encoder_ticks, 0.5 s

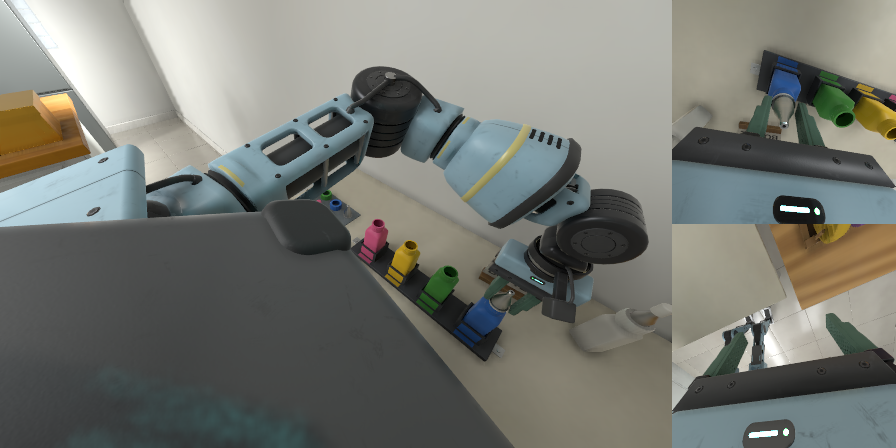R joints 123 80 -86 129 -80 100 -130, 352 -363 251, 0 -1 -100, 0 -100 1, 110. L joints 122 19 -107 91 99 -77 86, 500 62 152, 0 1 -100, -27 96 1, 34. Torso joints 446. Base. Head 58 47. Camera 133 68 560, 36 59 -73, 85 -52 0
3444,2959,1069,3519,1143,3188,571,110,3434,2261,831,3089,3178,1173,3024,34,446,0,0,2048,2713,2577

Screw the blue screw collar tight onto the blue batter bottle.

3444,2959,1069,3519,1142,3188,571,110,3450,2265,843,3091,3192,1155,3030,38,446,0,0,2048,2712,2577
